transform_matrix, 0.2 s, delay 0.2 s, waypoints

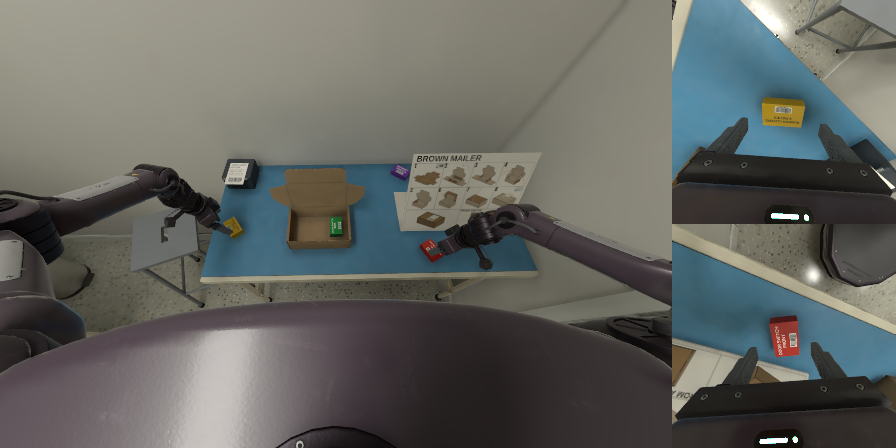R 412 -374 80, 18 9 -98, -44 90 0, 76. L 530 406 81, 12 -17 -98, 82 58 0, 102. Base. Camera 120 -1 797, 48 -1 -88, -2 -100 0
right matrix: -0.877 -0.444 0.182 0.412 -0.434 0.896 0.093 -0.374 -0.204 0.002 -0.979 0.080; gripper: 0.076
left matrix: -0.564 0.817 0.122 0.530 0.799 0.577 -0.169 0.406 -0.209 0.002 -0.978 0.081; gripper: 0.102
base: 0.000 0.000 0.000

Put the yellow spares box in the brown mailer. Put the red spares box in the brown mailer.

right matrix: -0.876 -0.444 0.191 0.418 -0.434 0.896 0.092 -0.370 -0.212 -0.002 -0.977 0.052; gripper: 0.073
left matrix: -0.566 0.815 0.123 0.533 0.797 0.580 -0.170 0.400 -0.210 0.001 -0.978 0.053
